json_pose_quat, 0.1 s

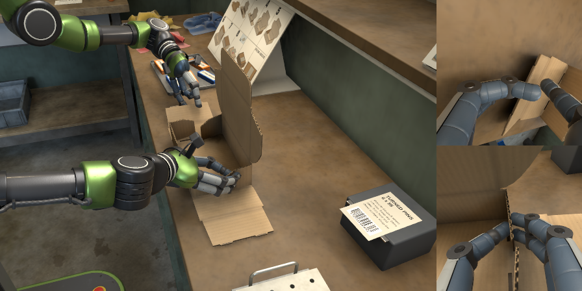R 533 -108 40, 90 -1 -44, 0 -100 1, 0, tips 0 -5 144, 12 8 146, -12 9 146. L 530 247 19, 17 -49 -85, 29 -80 52, 24, tips 0 48 145, 12 20 112, -12 -5 146. Base. Camera 343 -656 554, 23 77 -60, 96 -29 0
{"right": {"position": [0.533, -0.108, 0.040], "rotation": [0.004, 0.849, 0.001, 0.528], "gripper": 0.000, "thumb": [0.000, -0.005, 0.144], "index": [0.012, 0.008, 0.146], "middle": [-0.012, 0.009, 0.146]}, "left": {"position": [0.530, 0.247, 0.019], "rotation": [0.266, 0.949, 0.165, 0.046], "gripper": 0.024, "thumb": [0.000, 0.048, 0.145], "index": [0.012, 0.020, 0.112], "middle": [-0.012, -0.005, 0.146]}, "base": [0.000, 0.000, 0.000]}

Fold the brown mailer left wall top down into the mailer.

{"right": {"position": [0.532, -0.109, 0.030], "rotation": [0.001, 0.850, 0.000, 0.527], "thumb": [0.000, 0.022, 0.127], "index": [0.012, -0.014, 0.134], "middle": [-0.012, -0.016, 0.134]}, "left": {"rotation": [0.265, 0.949, 0.165, 0.045], "gripper": 0.025, "thumb": [0.000, 0.049, 0.146], "middle": [-0.012, -0.007, 0.146]}}
